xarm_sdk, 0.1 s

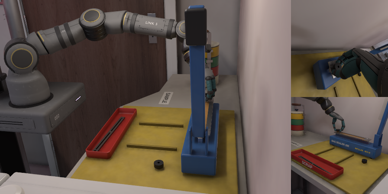R 657 77 114, 0 0 -100, 57 -82 0, 20, tips 13 23 104, 18 56 105, 4 56 105. Base. Camera 716 -824 491, -26 89 -39, 97 25 -7
arm.set_servo_cartesian([656.7, 76.6, 114.1, 179.9, -0.3, 34.8])
arm.set_gripper_position(211)
arm.move_thumb(13.2, 23.5, 104.3)
arm.move_index(18.2, 56.1, 104.9)
arm.move_middle(3.8, 56.1, 105.1)
base.move(0.0, 0.0, 0.0)

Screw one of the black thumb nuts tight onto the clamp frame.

arm.set_servo_cartesian([656.5, 75.5, 115.3, 180.1, 0.0, 54.7])
arm.set_gripper_position(200)
arm.move_thumb(13.2, 23.4, 104.4)
arm.move_index(17.7, 56.6, 104.9)
arm.move_middle(2.7, 56.6, 105.1)
base.move(0.0, 0.1, 0.0)
